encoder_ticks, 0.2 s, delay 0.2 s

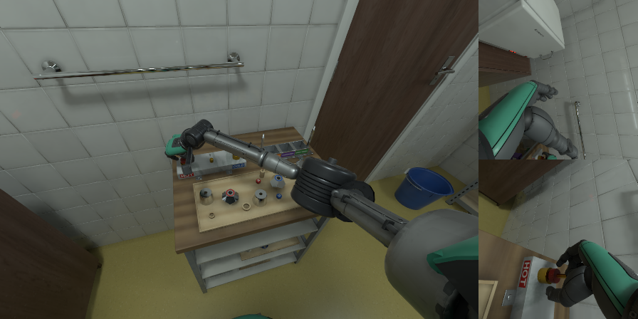R joints 65 10 -65 59 49 -45 -29, 661 27 68, 39 -17 -90, 41 91 1, 26, tips 15 18 124, 15 75 125, 6 43 74, -10 40 66, -21 40 59. L joints -15 16 95 141 97 -79 94, 246 471 440, 85 -50 17, -53 -75 41, 96, tips 15 12 123, 21 -106 124, 4 -106 125, -13 -107 122, -28 -104 102. Torso joints 271. Base. Head -16 38. Camera 125 -23 549, 69 -22 -69, -27 -96 3
2784,2159,1314,2718,2600,1531,1714,26,15,18,124,15,75,125,6,43,74,-10,40,66,-21,40,59,1880,2234,3126,3653,3148,1152,3113,96,15,12,123,21,-106,124,4,-106,125,-13,-107,122,-28,-104,102,271,0,0,2048,1867,2483

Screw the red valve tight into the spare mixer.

2792,2144,1332,2683,2644,1514,1700,26,15,18,124,15,75,125,7,44,74,-10,40,65,-21,39,60,1880,2234,3125,3652,3148,1152,3113,96,15,12,123,21,-106,124,4,-106,125,-13,-107,122,-28,-104,102,271,0,0,2048,1868,2482
